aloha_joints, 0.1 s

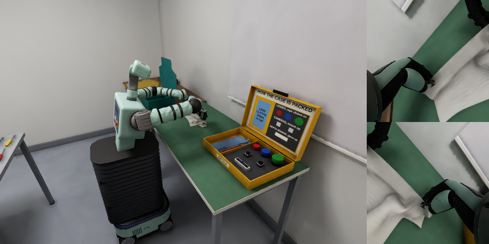R joints 109 30 -93 82 -140 77 -116, 617 26 850, -1 0 -100, 100 1 -1, 0, tips 13 35 103, 18 47 105, 3 48 104. L joints 76 60 -59 102 75 -86 87, 617 193 850, 0 0 -100, -100 0 0, 0, tips 14 -35 103, 17 -47 104, 4 -48 104. Torso joints 155. Base. Camera -69 -1199 1556, 34 82 -46, 91 -41 -4
[1.330, 1.051, -1.023, 1.781, 1.307, -1.495, 1.510, 0.00, 0.014, -0.035, 0.103, 0.017, -0.047, 0.104, 0.004, -0.048, 0.104, 1.896, 0.525, -1.622, 1.436, -2.447, 1.350, -2.020, 0.00, 0.013, 0.035, 0.103, 0.018, 0.047, 0.105, 0.003, 0.048, 0.104, 0.155, 0.000, 0.000, 0.000]

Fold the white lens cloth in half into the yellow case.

[1.323, 1.007, -1.025, 1.690, 1.267, -1.444, 1.449, 0.00, 0.014, -0.039, 0.101, 0.017, -0.044, 0.103, 0.004, -0.048, 0.104, 1.865, 0.487, -1.621, 1.333, -2.437, 1.298, -2.054, 0.00, 0.014, 0.041, 0.101, 0.017, 0.042, 0.103, 0.003, 0.046, 0.103, 0.155, 0.000, 0.000, 0.000]
